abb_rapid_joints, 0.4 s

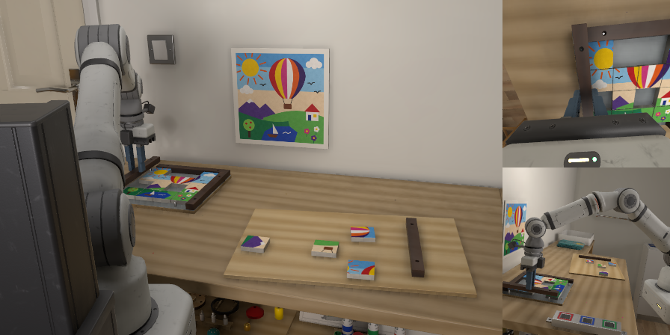R joints -11 51 67 0 62 26, 727 136 55, 0 0 -100, -25 -97 0, 21. Torso joints 428. Base. Camera -669 -313 561, 94 9 -34, 8 -100 -4
MoveAbsJ [-11.4,51.2,66.8,0.2,61.8,26.1], vmax, fine, tool0;
g_MoveTo 21.0;
Set_torso [427.8];
Set_base [0.0,0.0,0.0];

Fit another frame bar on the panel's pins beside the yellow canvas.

MoveAbsJ [-11.9,52.1,66.4,0.2,61.4,26.6], vmax, fine, tool0;
g_MoveTo 12.0;
